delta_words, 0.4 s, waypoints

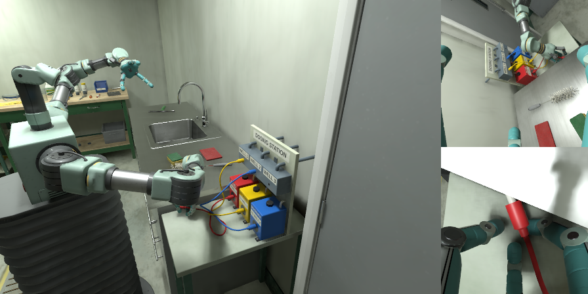R -174 711 870, -23 97 -2, 95 22 20, 26, tips 0 -22 147, 18 10 147, -17 10 146. L -403 188 1200, 57 38 -73, -81 43 -40, 142, tips 0 82 147, 71 -41 147, -71 -41 147. Base. Camera 1580, -1 42 91, 100 2 0

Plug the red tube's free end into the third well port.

R right 1 up 21 near 5 tipaway 0 open 7t500497500i503502500m496502500 L right 0 tipaway 0 B500500500
